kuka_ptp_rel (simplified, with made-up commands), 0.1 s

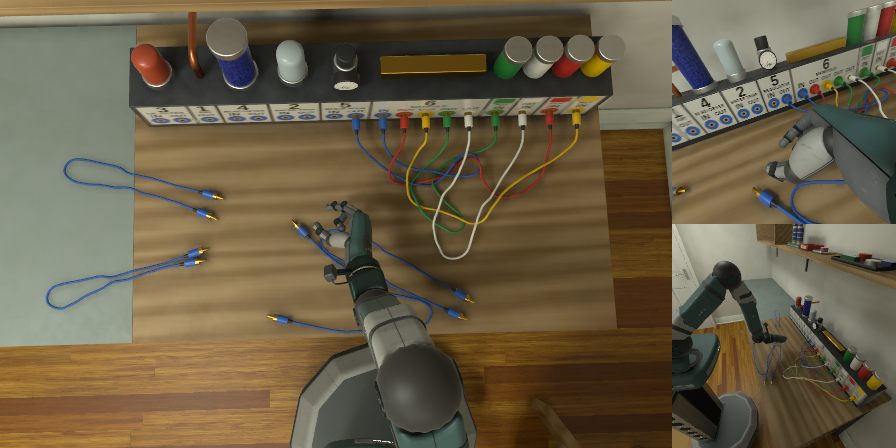R joints -27 44 128 -49 69, 529 281 82, 24 76 -61, 93 -37 -9, 16, tips 15 25 125, 15 69 126, 6 43 74. Torso joints 710. Base. Camera 366 235 1276, 13 2 -99, 19 -98 1

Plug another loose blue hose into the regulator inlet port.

PTP_REL {A1 -1.13, A2 2.34, A3 -0.67, A4 -2.73, A5 -1.40}
